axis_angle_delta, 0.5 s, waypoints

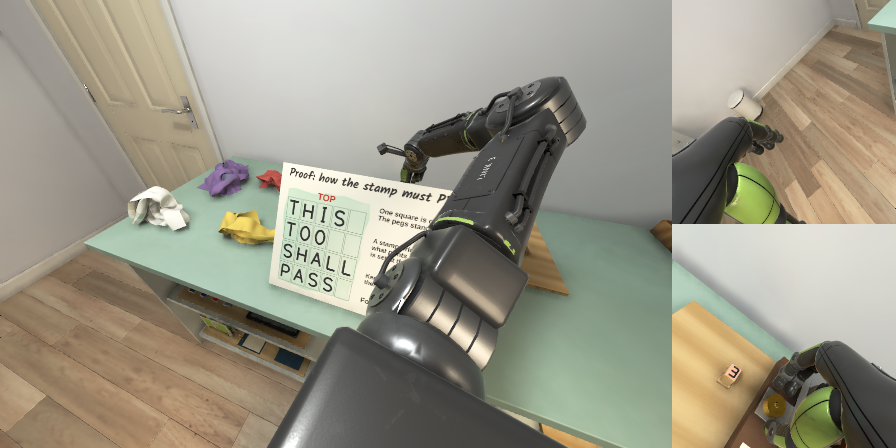R 196 -801 60, 0 1 -100, 19 -98 -1, 33, tips 15 23 124, 24 70 125, 6 71 126, -9 40 63, -22 39 57. L 524 268 245, 0 0 -100, -100 0 0, 96, tips 15 12 123, 21 -106 124, 4 -106 125, -13 -107 122, -28 -104 102. Base. Head -60 40. Camera 63 -75 486, 38 -66 -65, -87 -50 0

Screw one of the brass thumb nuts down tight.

right position: 0.0 0.0 -0.5; rotation: -0.01 -0.01 1.00 21.2; gripper: 3.3; thumb: 0.0 0.0 0.0; index: -0.1 0.0 0.0; middle: 0.0 0.0 0.0; ring: 0.0 0.0 0.3; little: 0.0 0.0 0.2
left position: 0.0 0.0 0.0
base: 0.0 0.0 0.0
head: 0.1 -0.1
